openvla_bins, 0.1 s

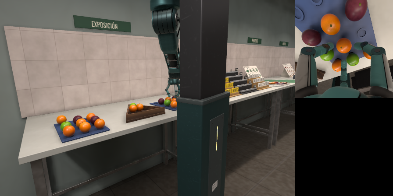R 217 -18 1317, 4 98 19, 91 4 -42, 62, tips 0 -39 152, 34 20 152, -34 20 152. Base. Camera 323, -4 -98 -19

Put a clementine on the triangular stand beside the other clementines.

128 131 129 128 128 128 107 128 128 128 128 128 128 128 128 128 128 128 128
